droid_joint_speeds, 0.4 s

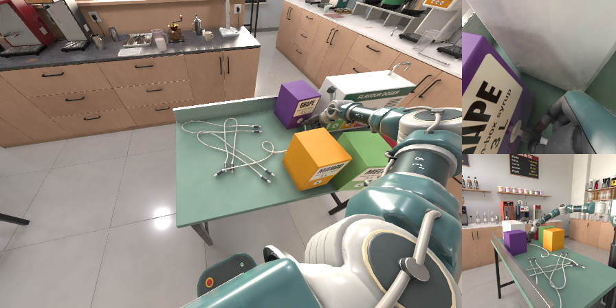R joints 89 77 -122 58 -70 32 -94, 536 -642 54, 58 41 -70, -1 -86 -51, 1, tips 14 36 124, 16 60 125, 7 45 63, -10 43 56, -22 42 51. Torso joints 757. Base. Camera 120 -37 611, 56 -24 -80, -40 -92 0

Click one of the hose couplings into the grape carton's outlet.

[0.04, 0.10, -0.01, 0.13, -0.11, -0.01, 0.06, 1.00, -0.004, -0.024, 0.014, -0.006, 0.023, 0.015, 0.000, 0.000, 0.000, 0.000, 0.000, 0.000, 0.000, 0.000, 0.000, 0.000, 0.000, 0.000, 0.002]
